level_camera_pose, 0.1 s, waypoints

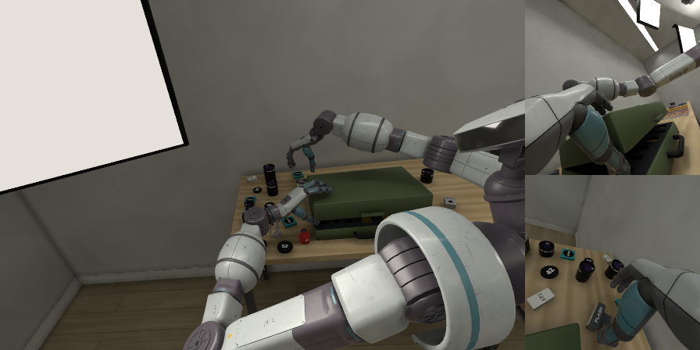R 95 672 1181, -1 100 -2, -78 1 63, 90, tips 21 2 153, 34 113 155, 9 113 155. L 128 671 868, 82 52 23, -42 82 -39, 110, tips 21 7 153, 30 -123 155, 6 -123 154. Base. Camera 1601, -7 51 86, 99 14 0
R524668545499600498422501563090t500500500i500500500m500500500 L532668467582552523458582461110t500500500i500500500m500500500 B500500500

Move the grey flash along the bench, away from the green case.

R523677546499600499422499563090t500499500i500499500 L532667467582552523459582460106t500498501
